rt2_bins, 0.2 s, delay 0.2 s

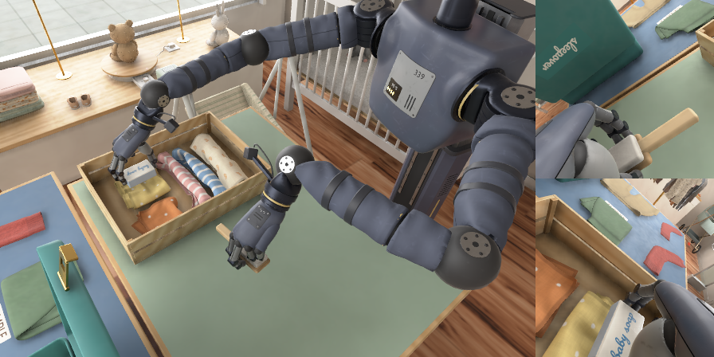R 754 -231 872, 0 0 -100, 96 28 0, 75, tips 16 0 124, 23 90 125, 6 90 126, -10 43 55, -22 42 50. L 588 156 932, 0 0 -100, -94 -35 0, 38, tips 15 -20 124, 24 -72 126, 6 -72 125, -10 -43 56, -22 -42 51. Base. Camera 749 553 1604, -31 -62 -72, -91 41 3

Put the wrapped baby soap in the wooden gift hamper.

0 127 128 122 128 128 128 94 128 128 128 128 128 128 128 128 128 128 128 128 128 128 128 128 128 128 128 128 128 194 128 128 128 128 128 128 128 128 128 128 128 128 128 128 128 128 128 128
